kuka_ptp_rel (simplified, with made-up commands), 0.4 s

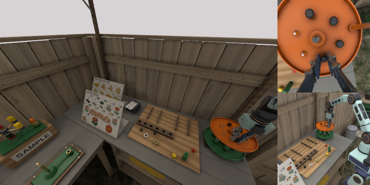R joints 9 39 2 82 -2 58 -21, 600 -81 176, 2 0 -100, 25 -97 1, 19. Torso joints 423. Base. Camera -16 191 727, 64 52 -57, 63 -77 0

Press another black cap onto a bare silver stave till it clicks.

PTP_REL {A1 -0.17, A2 -1.72, A3 -0.06, A4 -0.38, A5 -0.25, A6 2.17, A7 -0.04}
GRIP(34.6)
